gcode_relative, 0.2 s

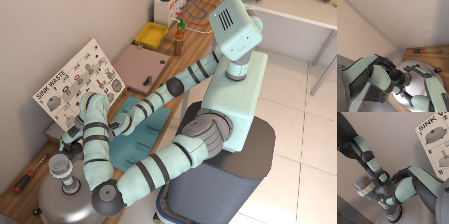R 461 341 1003, 0 99 -14, 100 0 0, 47, tips 13 9 104, 18 70 105, 4 69 105. L 459 342 1047, 0 0 -100, -55 -84 0, 51, tips 13 -8 105, 20 -71 105, 5 -71 105. Base. Camera 30 681 1839, 19 -61 -77, -93 -37 6

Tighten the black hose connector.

T1 G91 G1 X0.0 Y0.0 Z0.0 A0.0 B0.0 C0.0 S47.4
T2 G91 G1 X0.0 Y0.0 Z0.0 A0.0 B0.0 C0.0 S42.0
T2 M100 (thumb) 0.1 -2.9 0.0
T2 M100 (index) 0.0 3.7 0.0
T2 M100 (middle) 0.0 3.7 0.0
